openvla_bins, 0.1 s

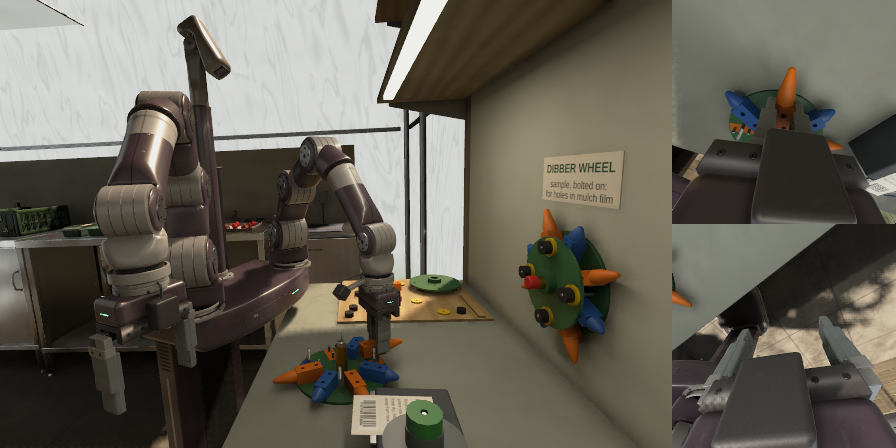R -243 205 442, 5 99 14, -43 15 -89, 94. L 91 252 700, 4 99 15, 34 12 -93, 24. Base. Camera 403, -4 -99 -15

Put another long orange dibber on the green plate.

128 128 128 128 128 128 255 128 129 128 128 128 128 0 128 128 128
